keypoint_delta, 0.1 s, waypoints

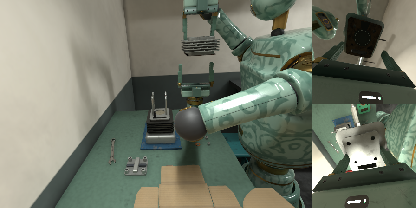R 159 8 658, 1 100 0, 100 -1 -3, 88. L 150 117 650, -1 -100 -1, -100 1 5, 110. Base. Camera 458, -2 38 92, 100 6 0

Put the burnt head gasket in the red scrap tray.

R501497500510499499489499500 L506500518502498502502501502 B500500500
